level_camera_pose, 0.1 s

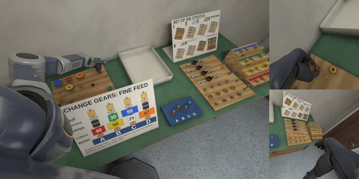R 527 287 133, 0 100 0, 40 0 92, 96, tips 15 -12 123, 21 106 124, 4 106 125, -13 107 122, -28 104 102. L -247 693 637, 0 100 0, -8 0 -100, 0, tips 15 -36 124, 16 -58 126, 6 -44 70, -10 -40 61, -21 -39 56. Base. Head 24 56. Camera 739, 0 83 56, 100 0 0
R632572283500600500540500592096t500500500i500500500m500500500r500500500l500500500 L438673409500600500492500400000t500500500i500500500m500500500r500500500l500500500 B500500500 E500500

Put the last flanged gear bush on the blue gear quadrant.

L443665408500600500490500401000t501493498i501508498m500500497r500500498l500500498
